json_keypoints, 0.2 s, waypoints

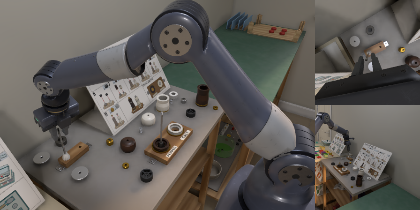R 658 171 131, 27 -5 -96, -17 -99 0, 24. Base. Camera 95 489 648, 45 -68 -58, -83 -55 1
{"arm": {"points": [626.5, 176.8, 246.8, 662.2, 193.0, 131.2, 654.7, 149.5, 131.3]}, "base": [0.0, 0.0, 0.000]}

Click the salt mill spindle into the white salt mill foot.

{"arm": {"points": [626.5, 177.4, 247.6, 660.3, 180.9, 132.1, 656.7, 161.1, 132.2]}, "base": [0.5, 0.0, 0.000]}
